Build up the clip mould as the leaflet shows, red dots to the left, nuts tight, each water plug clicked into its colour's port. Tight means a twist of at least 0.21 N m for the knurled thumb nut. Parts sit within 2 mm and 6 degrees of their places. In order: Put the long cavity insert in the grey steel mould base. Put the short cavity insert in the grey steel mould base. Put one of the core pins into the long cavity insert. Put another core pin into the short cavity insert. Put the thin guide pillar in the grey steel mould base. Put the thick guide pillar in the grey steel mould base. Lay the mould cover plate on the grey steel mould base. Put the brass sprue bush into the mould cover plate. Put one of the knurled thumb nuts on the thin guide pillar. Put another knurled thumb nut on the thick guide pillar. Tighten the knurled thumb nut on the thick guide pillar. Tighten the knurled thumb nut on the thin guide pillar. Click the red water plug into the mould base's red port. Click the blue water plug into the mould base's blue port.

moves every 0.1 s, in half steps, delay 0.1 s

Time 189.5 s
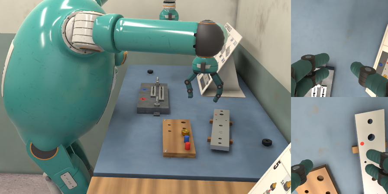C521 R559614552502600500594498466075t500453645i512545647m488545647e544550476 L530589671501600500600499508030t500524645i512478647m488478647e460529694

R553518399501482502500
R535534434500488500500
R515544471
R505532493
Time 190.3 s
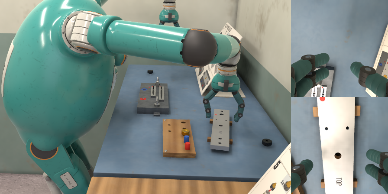C521 R572622527500600500598500480075t500453645i512545647m488545647e537552462 L530589671501600500600499508030t500524645i512478647m488478647e460529694

R496520502500502500500
R494540501500504500500
R496546500
R497542499
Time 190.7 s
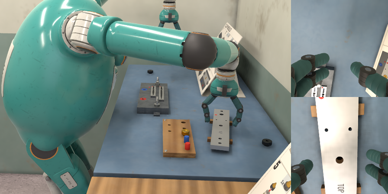C521 R571628527500600500598500479075t500453645i512545647m488545647e537554462 L530589671501600500600499508030t500524645i512478647m488478647e460529694

R500526500
hold
R500500500
Rt500504500i500496500m500496500
Rt500512500i500488500m500488500
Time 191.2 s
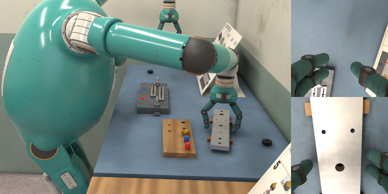C521 R571632527500600500598500479075t500453645i512545647m488545647e537557463 L530589671501600500600499508030t500524645i512478647m488478647e460529694

Rt500512500i500488500m500488500
Rt500511500i500489500m500489500
Rt500507499i500494499m500494499
Rt500517495i500487497m500487497
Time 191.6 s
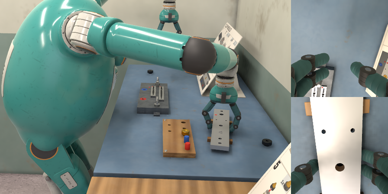C521 R571632527500600500598500479053t500465646i512535647m488535647e537557463 L530589671501600500600499508030t500524645i512478647m488478647e460529694

Rt500528490i500479494m500478494
Rt500527491i500479495
Rt500528491i500477494m500476494
Rt500526492i500478495m500477495
Rt500525492i500479495m500478495
Rt500524493m500479495
Ri500480496
R500494500t500523494m500480496
R500472500
R499446503i500481496
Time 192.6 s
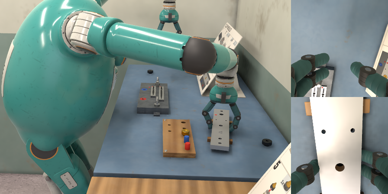C521 R571632527500600500598500479050t500467645i512534646m488534646e537557463 L530589671501600500600499508030t500524645i512478647m488478647e460529694

R490420520e504456505
R476410538500498500500t500523494i500482496m500482496
R460428564500496500500t500522494
R446462586501494502500i500483496
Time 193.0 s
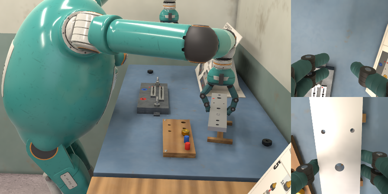C521 R568618531501600500598500479050t500466645i512533646m488533647e538550463 L530589671501600500600499508030t500524645i512478647m488478647e460529694

R436486597499492503500
R437492599500494500500m500483496
R437496599500494500500
R436498597501494502500
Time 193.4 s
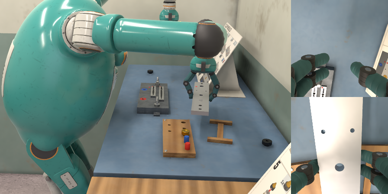C521 R554613553500600500599500484050t500466645i512533646m488533647e544550477 L530589671500600500600500508030t500524645i512478647m488478647e460529694

R436496597501494502500e519504595
R436496597500494500500e514500598
R436496597502494499500e507502603
R436496597502494499500e499504603
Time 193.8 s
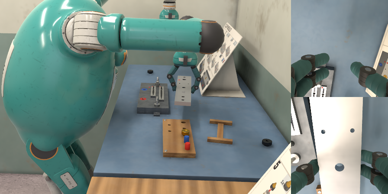C521 R541614574500600500599500489050t500466645i512533646m488533647e548552497 L530589671500600500600500508030t500524645i512478647m488478647e460529694

R436494597501494502500e491504606
R436494597501492502500e483500608
R437498595
R441498590502494499500
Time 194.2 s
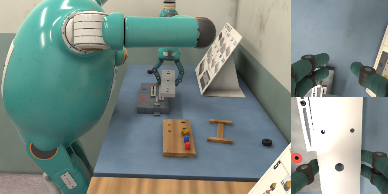C521 R527614595500600500600500494050t500466645i512533646m488533647e547553520 L530589671500600500600500508030t500524645i512478647m488478647e460529694

R455510568
R471520541
R488514517502498499500
R498504505
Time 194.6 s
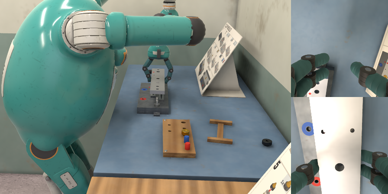C521 R519616607500600500600500496050t500466645i512533646m488533647e542555536 L530589671501600500600499508030t500524645i512478647m488478647e460529694

hold
hold
hold
R500498491
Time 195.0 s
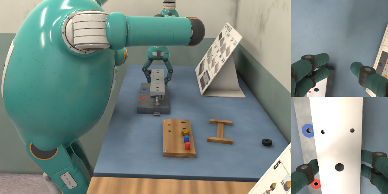C521 R519617608500600501600500497050t500466645i512533646m488533647e541555537 L530589671501600500600499508030t500524645i512478647m488478647e460529694

R498500483497500499500
R499502479
R498502481496500500500
R499500489
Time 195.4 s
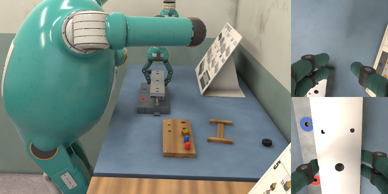C521 R519618605501600499600499497050t500466645i512533646m488533647e542555535 L530589671501600500600499508030t500524645i512478647m488478647e460529694

R501500497
R500504500
R500510500
R500512500
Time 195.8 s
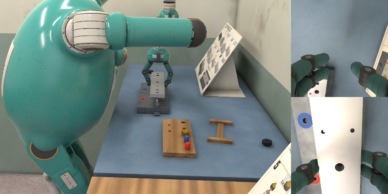C521 R519619604501600498600499496050t500466645i512533646m488533647e542556535 L530589671501600500600499508030t500524645i512478647m488478647e460529694

R500512500
R500514500
R498516501
R498518501
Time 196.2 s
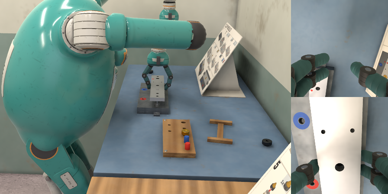C521 R519623604501600498600499496050t500466645i512533646m488533647e542558535 L530589671501600500600499508030t500524645i512478647m488478647e460529694

R499518498
R499510498
hold
hold
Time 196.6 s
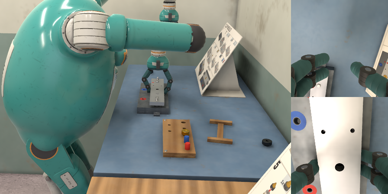C521 R519627604501600498600499496050t500466645i512533646m488533647e542560535 L530589671501600500600499508030t500524645i512478647m488478647e460529694

hold
hold
hold
R500498500t500517496i500487497m500486497
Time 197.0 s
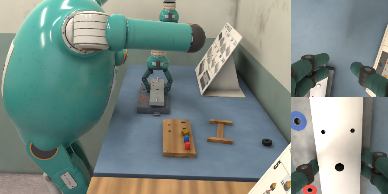C521 R519627604501600498600499496050t500466645i512533646m488533647e542560535 L530589671501600500600499508030t500524645i512478647m488478647e460529694

Rt500507499i500495499m500495499
Rt500499500i500501500m500501500
Rt500498500i500502500m500502500
Rt500497500i500503500m500503500
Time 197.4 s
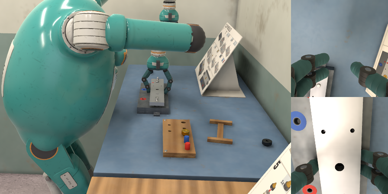C521 R519627604501600498600499496054t500464646i512535647m488535647e542560535 L530589671501600500600499508030t500524645i512478647m488478647e460529694

R500500500t500496500i500504500m500504500
Rt500495500i500505500m500505500
Rt500496500
hold
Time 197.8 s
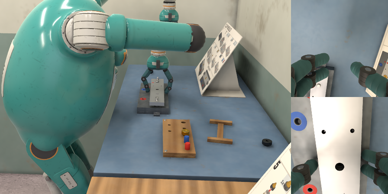C521 R519627604501600498600499496063t500460645i512539647m488539647e542560535 L530589671500600500600499508030t500524645i512478647m488478647e460529694

hold
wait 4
R500476500
R502452495500502500500t500504500i500496500m500496500
R508440465502506499500t500512500i500488500m500488500
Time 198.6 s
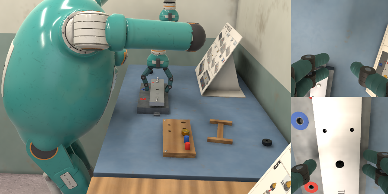C521 R519623604501600498600499496065t500458645i512541647m488540647e542559535 L530589671501600500600499508030t500524645i512478647m488478647e460529694

R515446430500510500500t500512500i500488500m500488500
R524466397500516500500t500511500i500488500m500489500
R528488378500520500500t500508498i500494499m500493498
R530500370500522500500t500503500i500497500m500497500
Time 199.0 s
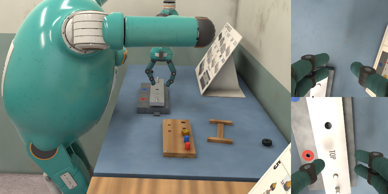C521 R523614587501600499599499487039t500472646i512528647m488528647e547553521 L530589671501600500600499508030t500524645i512478647m488478647e460529694

R530500368500522500500t500507499i500495499m500494499
R530500368499520503500t500514496i500489497m500489497
R530500368499520503500t500499500i500500501m500500501
R530502368498522501500i500503501m500504501e461480355
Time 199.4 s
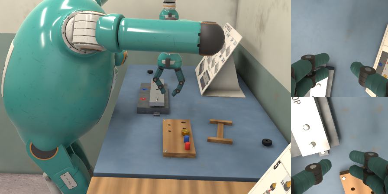C521 R529614559501600500596499472020t500482643i512520645m488519645e548552491 L530589671501600500600499508030t500524645i512478647m488478647e460529694

R530502368500522500500e444472356
R530500368500520500500t500496501
R530502368498520501500
R528512378498520501500
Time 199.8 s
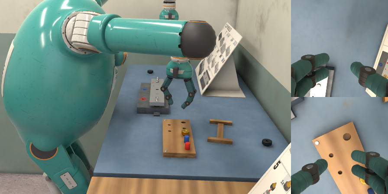C521 R534614534501600501591500459033t500475645i512524646m488525646e536547460 L530589671501600500600499508030t500524645i512478647m488478647e460529694

R524524397500516500500
R515538435500510500500
R506544471
R503532492
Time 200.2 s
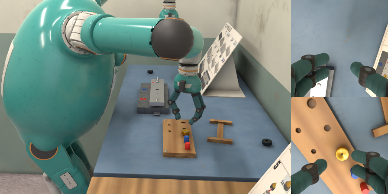C521 R539620512500600501586501448034t500474645i512525646m488525646e521543442 L530589670501600500600499508030t500524645i512478647m488478647e460529694

hold
hold
hold
R499514503
R499528503
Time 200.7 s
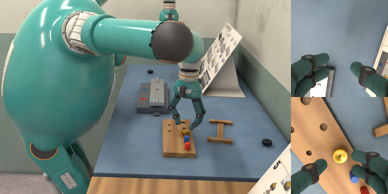C521 R539623512500600500586500448034t500474645i512525646m488525646e521545442 L530589671501600500600499508030t500524645i512478647m488478647e460529694

R499532503e508514507
R500528500e507506505
R500516500e504504503
hold
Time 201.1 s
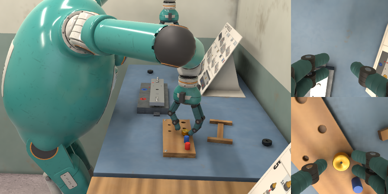C521 R539628512500600500586500448034t500474645i512525646m488525646e522548443 L530589671501600500600499508030t500524645i512478647m488478647e460529694

hold
Rt500503500i500496500m500496500
Rt500508500i500493500m500493500
Rt500507498i500495499m500494499
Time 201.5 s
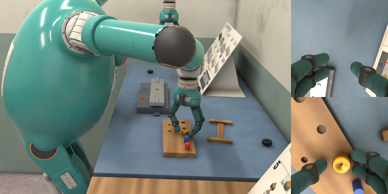C521 R539630512500600500586500448034t500474645i512525646m488525646e522548443 L530589671501600500600499508030t500524645i512478647m488478647e460529694

Rt500502500i500498500m500498500
Rt500503500i500496500m500496500
Rt500502501
Rt500503500i500496500m500496500
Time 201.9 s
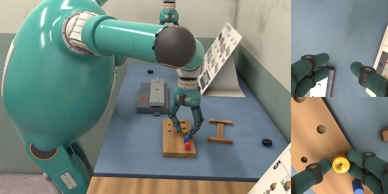C521 R539630512500600500586500448022t500480645i512519646m488519646e522548443 L530589671501600500600499508030t500524645i512478647m488478647e460529694

Rt500508497i500495498m500494498
Rt500518492i500487495m500486495
Rt500523488i500483492m500482492
Rt500520491i500485494m500483493
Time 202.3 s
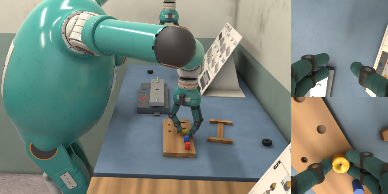C521 R539630512500600500586500448017t500483644i512516646m488517646e522548443 L530589671501600500600499508030t500524645i512478647m488478647e460529694

Ri500484494m500482493
Rm500483493
hold
hold
R500476500t500518492i500485494
